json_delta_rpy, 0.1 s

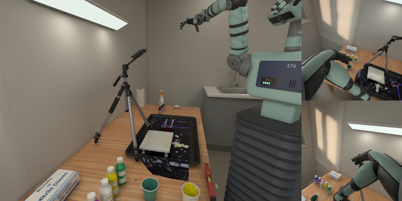R 219 -440 799, 52 46 -72, 80 -55 23, 81, tips 13 -10 103, 18 89 104, 3 90 105. L 315 63 784, -28 -71 -64, -95 14 27, 81, tips 13 10 103, 18 -89 104, 3 -89 105. Camera 947 302 637, -50 -82 -27, -85 52 -1

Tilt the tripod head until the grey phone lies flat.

{"right": {"position": {"x": 15.3, "y": -5.5, "z": -6.3}, "rotation": {"roll": -2.6, "pitch": 0.0, "yaw": 1.2}}}
